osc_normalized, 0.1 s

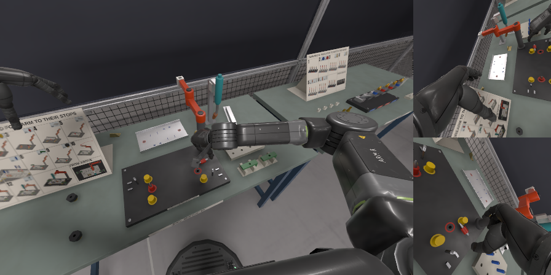R 445 -57 128, 16 -15 -97, 79 61 4, 47, tips 15 5 124, 15 90 125, 6 44 74, -10 40 66, -21 39 59. L 451 362 371, 0 0 -100, -82 57 0, 96, tips 15 12 123, 21 -106 124, 4 -106 125, -13 -107 122, -28 -104 102. Base. Head -9 47. Camera 72 -11 613, 67 -11 -73, -15 -99 0

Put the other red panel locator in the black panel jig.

[0.020, 0.011, -0.055, -0.131, -0.056, -0.110, 0.41, -0.001, 0.026, 0.000, 0.000, -0.027, 0.001, 0.000, 0.000, 0.000, 0.000, 0.000, 0.000, 0.000, 0.000, 0.000, 0.000, 0.000, 0.000, 0.000, 0.000, 0.000, -1.00, 0.000, 0.000, 0.000, 0.000, 0.000, 0.000, 0.000, 0.000, 0.000, 0.000, 0.000, 0.000, 0.000, 0.000, 0.000, 0.000, 0.000, 0.000, 0.000, 0.000]
